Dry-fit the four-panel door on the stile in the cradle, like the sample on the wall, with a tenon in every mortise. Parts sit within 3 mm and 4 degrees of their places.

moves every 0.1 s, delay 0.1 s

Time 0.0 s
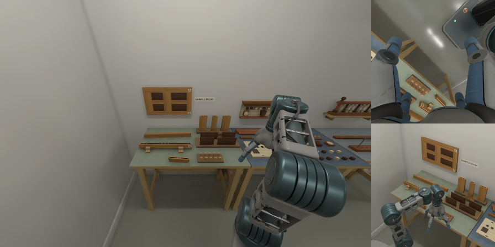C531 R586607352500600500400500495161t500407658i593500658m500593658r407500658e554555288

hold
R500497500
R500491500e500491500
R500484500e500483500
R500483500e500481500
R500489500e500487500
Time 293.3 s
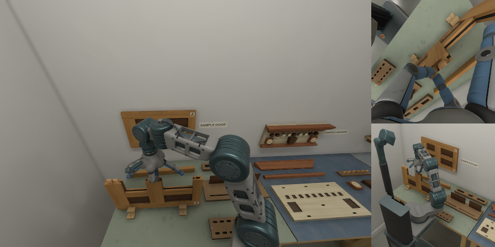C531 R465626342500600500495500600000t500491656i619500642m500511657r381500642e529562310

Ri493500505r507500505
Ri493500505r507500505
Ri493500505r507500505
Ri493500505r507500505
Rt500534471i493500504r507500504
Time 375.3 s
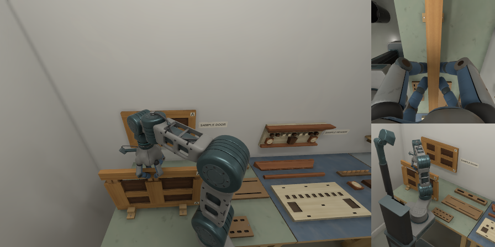C531 R463617341501600500567499574027t500477656i524500656m500524656r477500656e521554299

R500503501
R501504500
R501504500
R501504499
R500504499
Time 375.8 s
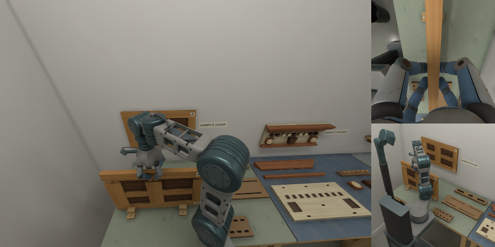C531 R463620342501600500567499574027t500477656i524500656m500524656r477500656e521554299

R500503499
R500503500
R500504500501499499500
R500506500
R500508500
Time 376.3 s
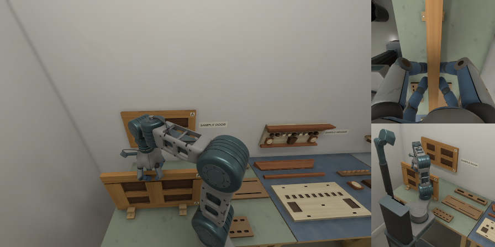C531 R463622341502600501566498575027t500477656i524500656m500524656r477500656e520554299

R500509500
hold
R500503499
R500503500500500499500
hold
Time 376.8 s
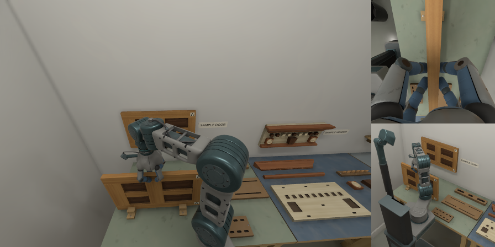C531 R462624342502600502567497575027t500477656i524500656m500524656r477500656e520554299

hold
R500502500t500529482i457500469m500458470r541500470
R500500500t500511495i483500492m500484492r516500492
Rt500499500i501500500m500501500r499500500
Rt500497500i503500500m500503500r497500500
Rt500495500i505500500m500505500r495500500
R500499500t500482500i517500500m500517500r482500500
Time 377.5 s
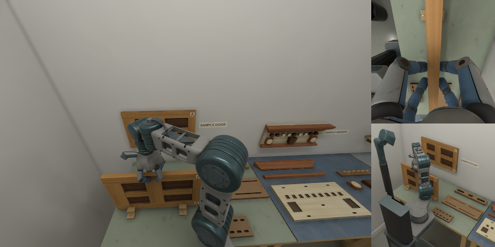C531 R462624341502600502566497575036t500473656i528500657m500528657r473500656e520554299

R500490500499500501500t500466500i532500499m500533500r467500500
R500479500498500502500t500468500i532500500m500532500r467500500
R501465500t500482500i520500500m500520500r480500500
R501457496t500495501i507500500m500507500r493500500
R501463481t500501501
